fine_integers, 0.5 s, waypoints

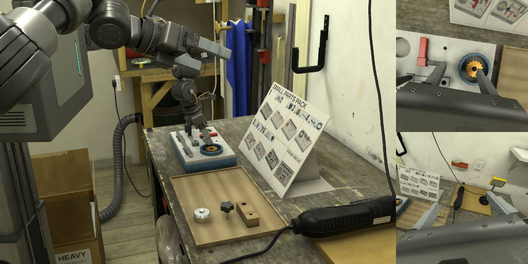R 514 -237 534, 82 37 -43, 53 -78 34, 110. L 473 409 92, 37 11 -92, 22 -97 -3, 69. Camera 549 -1079 722, -7 92 -38, 100 6 -4
51446,-23656,53419,-24227,-10449,-16696,11000,47263,40938,9241,-29912,-3269,-5930,6934

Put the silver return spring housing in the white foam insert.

51459,-23696,53407,-24222,-10444,-16693,11000,47136,20695,9279,-31411,-389,-6065,6934
